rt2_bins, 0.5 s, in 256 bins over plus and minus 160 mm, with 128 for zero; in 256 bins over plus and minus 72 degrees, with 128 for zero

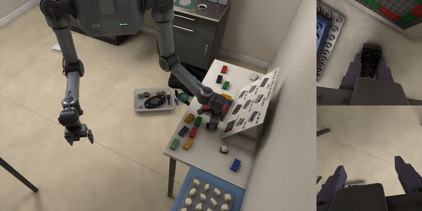R 469 -206 119, 0 0 -100, 0 -100 0, 94. L 375 509 21, 0 0 -100, 97 -26 0, 30. Base. Camera 1117 143 1193, -62 5 -79, 9 100 -1

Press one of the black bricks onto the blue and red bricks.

0 128 128 128 128 128 128 0 111 143 159 128 128 148 254 128 128 128
